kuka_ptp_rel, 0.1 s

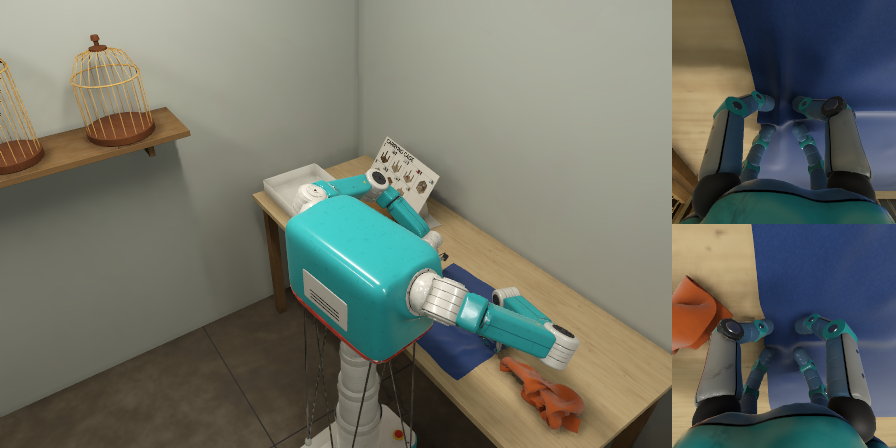R joints 45 53 -72 104 60 -73 24, 382 -260 13, 1 0 -100, 78 62 0, 34, tips 0 -24 123, 24 0 123, 0 24 123, -24 0 123. L joints 76 25 -103 85 -100 57 28, 414 85 13, 0 0 -100, 62 -79 0, 30, tips 0 21 123, 22 0 123, 0 -22 123, -22 0 123. Torso joints 532. Base. Camera -733 -812 1353, 51 63 -59, 77 -64 -2

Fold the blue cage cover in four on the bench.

R: PTP_REL {A1 0.00, A2 -0.04, A3 -0.01, A4 0.08, A5 -0.05, A6 -0.05, A7 0.11}
R: GRIP(26.8)
R: SET_thumb({thumb_x 0.0, thumb_y 1.0, thumb_z 0.0})
R: SET_index({index_x -1.0, index_y 0.0, index_z 0.0})
R: SET_middle({middle_x 0.0, middle_y -1.1, middle_z 0.0})
R: SET_ring({ring_x 1.0, ring_y 0.0, ring_z 0.0})
L: PTP_REL {A1 -0.08, A2 -0.29, A3 0.00, A4 -0.24, A5 -0.06, A6 0.00, A7 0.08}
L: GRIP(22.5)
L: SET_thumb({thumb_x 0.0, thumb_y -1.4, thumb_z 0.0})
L: SET_index({index_x -1.2, index_y 0.0, index_z 0.0})
L: SET_middle({middle_x 0.0, middle_y 1.7, middle_z -0.1})
L: SET_ring({ring_x 1.4, ring_y 0.0, ring_z 0.0})
